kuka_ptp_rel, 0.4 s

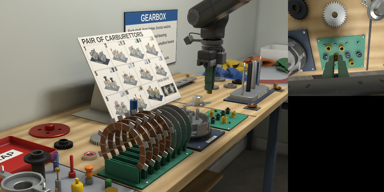R joints 54 48 70 0 62 -14, 345 -512 109, 0 0 -100, -65 -76 0, 8. Torso joints 499. Base. Camera 714 662 394, -13 -96 -26, -99 13 1

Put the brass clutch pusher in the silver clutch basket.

PTP_REL {A1 -11.27, A2 -3.57, A3 6.41, A4 0.05, A5 -2.84, A6 11.24}
GRIP(0.4)
